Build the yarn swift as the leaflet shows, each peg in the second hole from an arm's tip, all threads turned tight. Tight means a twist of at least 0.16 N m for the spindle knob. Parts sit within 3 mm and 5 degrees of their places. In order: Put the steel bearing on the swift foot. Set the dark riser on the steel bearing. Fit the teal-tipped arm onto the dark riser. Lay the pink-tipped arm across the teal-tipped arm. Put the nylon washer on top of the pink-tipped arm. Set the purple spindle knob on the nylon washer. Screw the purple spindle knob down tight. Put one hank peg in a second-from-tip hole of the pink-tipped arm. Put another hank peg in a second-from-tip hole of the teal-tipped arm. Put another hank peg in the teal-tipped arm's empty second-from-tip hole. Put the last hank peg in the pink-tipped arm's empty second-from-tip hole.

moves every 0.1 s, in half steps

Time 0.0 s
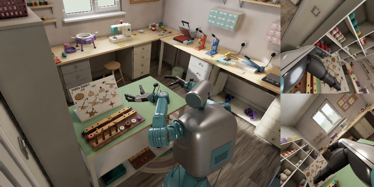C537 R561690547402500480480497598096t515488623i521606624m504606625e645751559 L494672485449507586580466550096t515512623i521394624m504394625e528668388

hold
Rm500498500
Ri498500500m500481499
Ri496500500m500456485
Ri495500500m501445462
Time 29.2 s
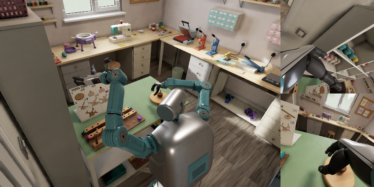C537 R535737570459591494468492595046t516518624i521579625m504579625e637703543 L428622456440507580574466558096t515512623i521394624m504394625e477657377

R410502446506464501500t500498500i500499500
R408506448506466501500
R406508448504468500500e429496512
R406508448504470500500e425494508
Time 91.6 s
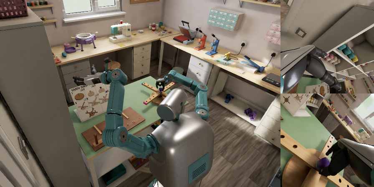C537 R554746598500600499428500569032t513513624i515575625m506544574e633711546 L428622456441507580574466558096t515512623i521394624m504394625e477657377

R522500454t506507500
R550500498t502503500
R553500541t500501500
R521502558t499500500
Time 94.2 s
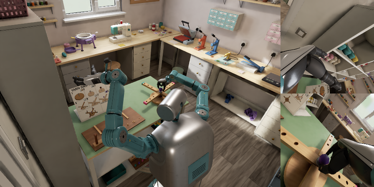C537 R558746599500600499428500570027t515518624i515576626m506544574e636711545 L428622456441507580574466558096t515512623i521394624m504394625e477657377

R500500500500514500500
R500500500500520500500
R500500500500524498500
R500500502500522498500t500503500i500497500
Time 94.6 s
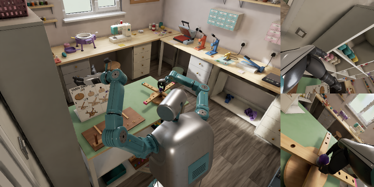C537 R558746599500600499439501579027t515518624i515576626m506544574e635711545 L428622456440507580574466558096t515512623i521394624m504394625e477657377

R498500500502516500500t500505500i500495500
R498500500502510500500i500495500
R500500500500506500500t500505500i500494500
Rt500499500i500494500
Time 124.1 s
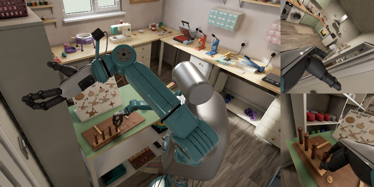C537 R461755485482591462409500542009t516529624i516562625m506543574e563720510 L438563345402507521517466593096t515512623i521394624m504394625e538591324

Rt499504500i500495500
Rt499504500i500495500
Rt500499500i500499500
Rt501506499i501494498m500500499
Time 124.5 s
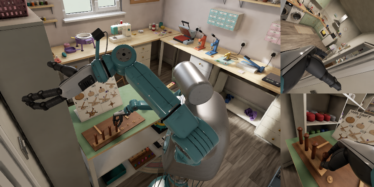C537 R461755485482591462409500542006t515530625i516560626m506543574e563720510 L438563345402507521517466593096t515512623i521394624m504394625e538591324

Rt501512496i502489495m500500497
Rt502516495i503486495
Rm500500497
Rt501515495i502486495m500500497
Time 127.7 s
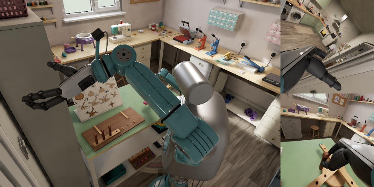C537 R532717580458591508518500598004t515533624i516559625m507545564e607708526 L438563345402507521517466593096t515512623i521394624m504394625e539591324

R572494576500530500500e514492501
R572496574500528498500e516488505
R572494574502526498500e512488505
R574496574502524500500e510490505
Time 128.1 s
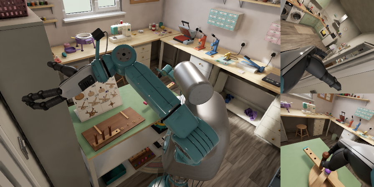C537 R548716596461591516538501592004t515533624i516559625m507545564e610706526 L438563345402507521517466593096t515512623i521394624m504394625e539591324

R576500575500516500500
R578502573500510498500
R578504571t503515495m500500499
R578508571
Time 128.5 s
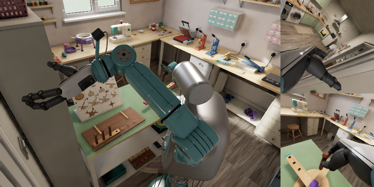C537 R565717612462591518544501590004t515533624i516559625m507545563e612704528 L438563345402507521517466593096t515512623i521394624m504394625e539591324

R579512569e515482507
R577518567e513480509
R567524558e507484509
R552530545e503490506
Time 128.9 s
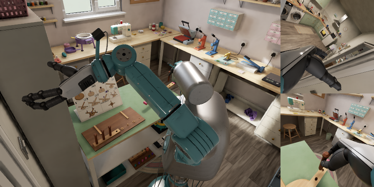C537 R581721626462591518544501590004t516533624i516559625m507545563e614700530 L439563345402507521517466593096t515512623i521394624m504394625e539591324

R534528529
R517522515
R505512506
hold
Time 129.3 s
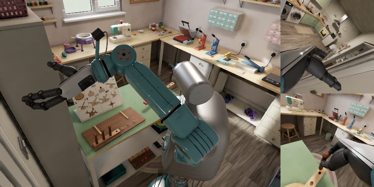C537 R584725629462591518544500590004t516533624i516559625m507545563e614699530 L438563345402507521517466593096t515512623i521394624m504394625e538591324

hold
hold
R500500500
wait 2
R502508498502500500500
R502520494
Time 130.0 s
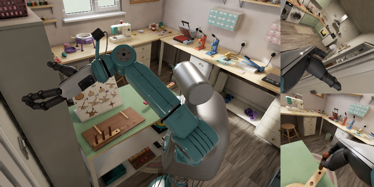C537 R584725629462591518544500590004t516533624i516559625m507545563e614700530 L438563345402507521517466593096t515512623i521394624m504394625e539591324

R505534492502500498500
R505542492504500498500
R502538496
R500530498
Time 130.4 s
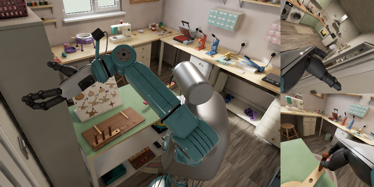C537 R585733627463591521544498590004t516533624i516559625m507545563e615704526 L438563345402507521517466593096t515512623i521394624m504394625e538591324

R500524500
R500520500
R500510500t501514496
hold
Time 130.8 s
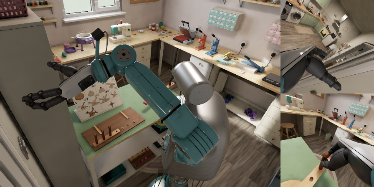C537 R585737627463591521544498590004t516533624i516559625m507545563e614705526 L438563345402507521517466593096t515512623i521394624m504394625e538591324

hold
Rt500507498i501493498
Rt501500500i500500501
Rt500499500i500501500
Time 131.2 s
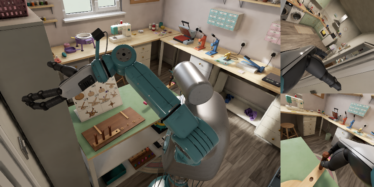C537 R585737627463591521544498590005t516532624i516560626m507545563e614705526 L438563345402507521517466593096t515512623i521394624m504394625e538591324

Rt500498500i500501499
Rt500498500i500502499
Rt500498500
Rt500498500i499502500
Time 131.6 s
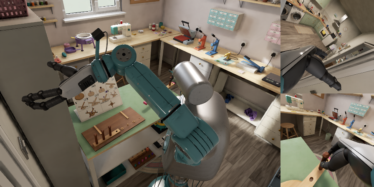C537 R585737627463591521544498590009t516530624i516562625m507545563e614705526 L438563345402507521517466593096t515512623i521394624m504394625e538591324

Rt500499500i500503500m500499505
R504498498t500496500i500506500m500499504
R510490495t500495500i500507500m500499508
R521480488
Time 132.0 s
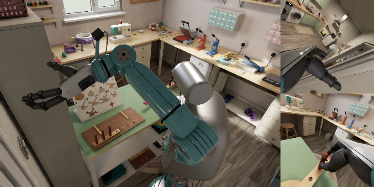C537 R586736627463591521544498590015t515526624i515567625m507543568e615705525 L438563345402507521517466593096t515512623i521394624m504394625e538591324

R530468478m500501504
R525462466500496500500m500500502
R508462453498490500500t500499500m499500502
R483464438498484500500e533506467
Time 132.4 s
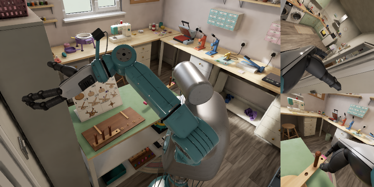C537 R591729620462591519541497591018t515524624i515570625m507543573e621705520 L439563345402507521517466593096t515512623i521394624m504394625e539591324

R458470426500480500500m500500502e529508464
R441476419498476500500
R430482420498472502500
R424486423498470502500
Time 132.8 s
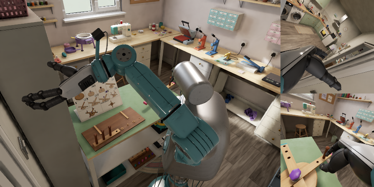C537 R579723603460591513525497597018t515523624i515570625m507543574e625708513 L439563345402507521517466593096t515512623i521394624m504394625e539591324

R420488425498468500500
R418492427498466500500
R418494429498466500500
R416496429498466502500
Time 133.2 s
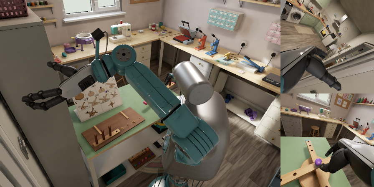C537 R562721587459591503501498600018t515523624i515570625m507543574e625709511 L438563345402507521517466593096t515512623i521394624m504394625e539591324

R416496429498464502500e495496510
R416498431498464500500
R415498433498464500500
R415500433498462500500
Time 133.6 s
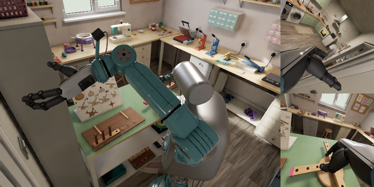C537 R544720571460591491475499597018t515523624i515570625m507543574e623709514 L439563345402507521517466593096t515512623i521394624m504394625e538591324

R415500433498462500500
R416502431498464502500
R416502431500464502500
R416502431500464502500
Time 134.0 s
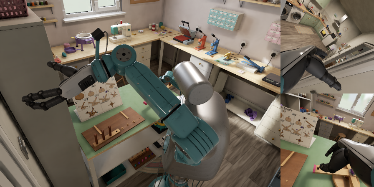C537 R525721556464591480450499586018t515523624i515570625m507543574e617708520 L438563345402507521517466593096t515512623i521394624m504394625e538591324

R416504431498466500500
R418506431498466500500
R418506431498468502500
R418508431498470502500
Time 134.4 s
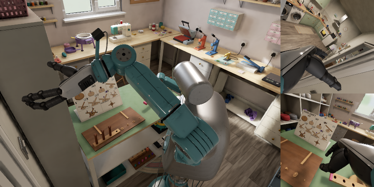C537 R510722542470591472431500573018t515523624i515570625m507543574e606707528 L438563345402507521517466593096t515512623i521394624m504394625e538591324

R418508429500470502500
R418510429500472500500
R418510427498474500500
R420512427498476502500
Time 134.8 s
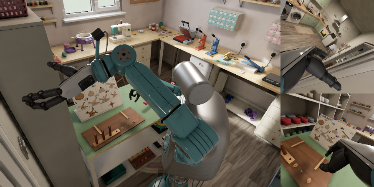C537 R490724524478591465416501554018t515523624i515570625m507543574e590707532 L438563345402507520517466593096t515512623i521394624m504394625e538591324

R420514425500478502500
R422516421500486502500
R424518421500492502500
R426522420
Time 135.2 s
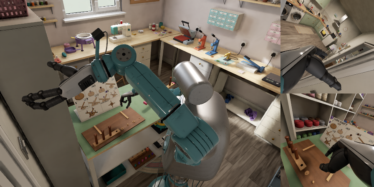C537 R473728507482591462410500544018t515523624i515570625m507543574e571712526 L438563345402507520517466593096t515512623i521394624m504394625e538591324

R428524420
R433528418
R439534419
R448540427
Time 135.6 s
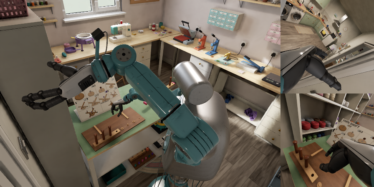C537 R459734490482591462410500544018t515523624i515570625m507543574e557716513 L438563345402507521517466593096t515512623i521394624m504394625e538591324

R459544440
R472538455
R486530475
R495520490
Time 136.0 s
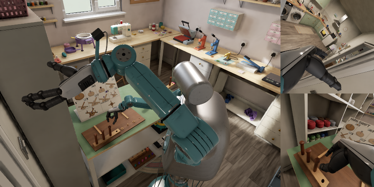C537 R452742480482591462410500544018t515523624i515570625m507543574e552718505 L438563345402507521517466593096t515512623i521394624m504394625e538591324

hold
R500502498
hold
hold
hold
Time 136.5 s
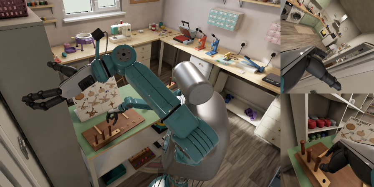C537 R452743479481591462410500544018t515523624i515570625m507543574e552718504 L438563345402507521517466593096t515512623i521394624m504394625e538591324

R500506500
R498512496
R495524490
R493534485
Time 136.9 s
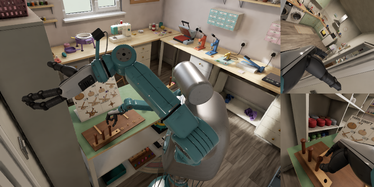C537 R451747478481591462410500544018t515523624i515570625m507543574e552719503 L438563345402507521517466593096t515512623i521394624m504394625e539591324

R493540483
R493536483t500503500i500498500
R495528490t500505500i500496500
R499518494
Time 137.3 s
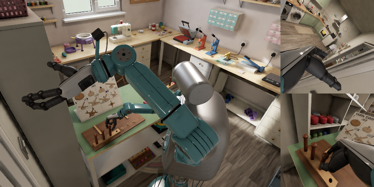C537 R450754475482591462410500544014t515527624i515568625m507543574e552720500 L438563345402507521517466593096t515512623i521394624m504394625e538591324

Rt500504500i500496500
Rt500504500i500496500
R498500500t500504500i500496500
Rt500504500i500496500
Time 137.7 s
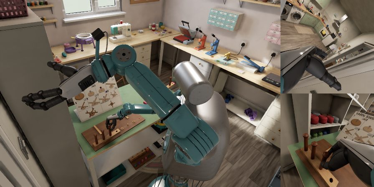C537 R450755475481591462410500544007t515531624i516563625m507543574e552720499 L438563345402507521517466593096t515512623i521394624m504394625e538591324

Rt500504500i500496500
Rt499504500i500496500
Rt500502499i500498499
Rt500506498i501493498m500500498
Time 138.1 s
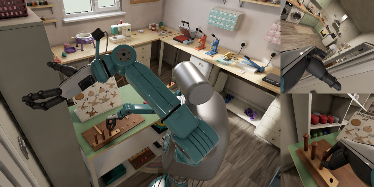C537 R450755475481591462410500544005t515533624i515561625m507543574e552720499 L438563345402507521517466593096t515512623i521394624m504394625e538591324

Rt501511496i502489496m500500497
Rt501513496i502487496m500500497
Rt501514496i502487496m500500497
Rm500500497
Ri502487495m500500497
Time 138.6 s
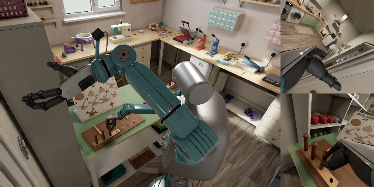C537 R450755475481591462410500544003t515534624i516560625m507544570e552720499 L438563345402507521517466593096t515512623i521394624m504394625e538591324

R500498500t502514495m500500497
R500490500i503486495m500500497
R502480500i502486495m500500497
R503464506500502500500m500500497
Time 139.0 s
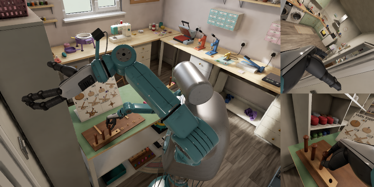C537 R450753475481591462410500544003t515534624i516560625m507544566e552720500 L438563345402507521517466593096t515512623i521394624m504394625e538591324

R509450517500504500500
R519442538500510500500m500501498
R531444561500516498500e521492540
R542450578498520500500
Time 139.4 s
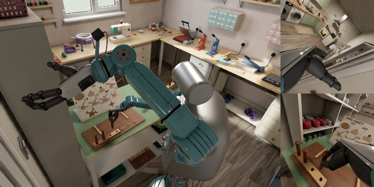C537 R454741483479591464414500550003t515534624i516560625m507545564e554719505 L438563345402507521517466593096t515512623i521394624m504394625e539591324

R547458584498522500500
R547464588500524498500
R547466590500526498500
R549470590500528500500
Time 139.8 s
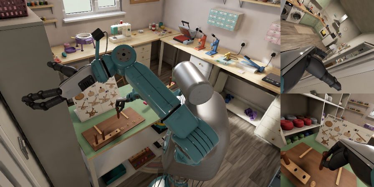C537 R465731504471590468426500567003t515534624i516560625m507545564e563718514 L438563345402507521517466593096t515512623i521394624m504394625e539591324

R549472590500528500500
R548474592500530498500
R550476593500532498500
R550478593502532500500e538486529
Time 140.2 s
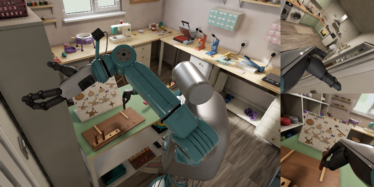C537 R476726525465590476443500582003t515534624i516560625m507545564e571716520 L438563345402507521517466593096t515512623i521394624m504394625e539591324

R548480592502530500500
R548482592500530498500
R550482593500532498500
R550484593502532500500
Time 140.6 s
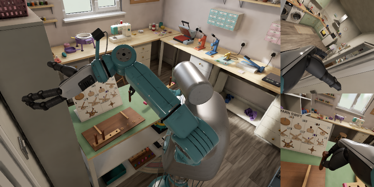C537 R487722545461591484464500593003t515534624i516560625m507545564e579713525 L438563345402507521517466593096t515512623i521394624m504394625e539591324

R548486594502532500500
R548486594500530498500
R550488595500530498500e520482520
R550490593500528500500e520482520
